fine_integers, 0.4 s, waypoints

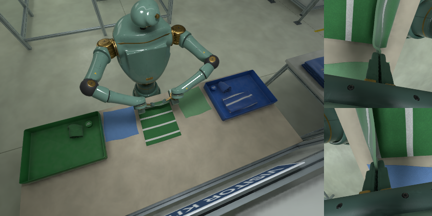R 358 -139 99, -33 2 -94, 94 -2 -33, 3. L 368 106 109, -33 0 -94, -94 2 33, 2. Base. Camera 879 -190 1094, -42 19 -89, 33 94 4
35762,-13915,9914,-20579,-20086,3335,284,36806,10582,10883,20154,-20622,-3400,198,0,0,0

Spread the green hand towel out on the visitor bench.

38944,-14117,8155,-19832,-19369,4384,252,40334,10284,8851,19312,-19960,-4519,0,0,-8,0
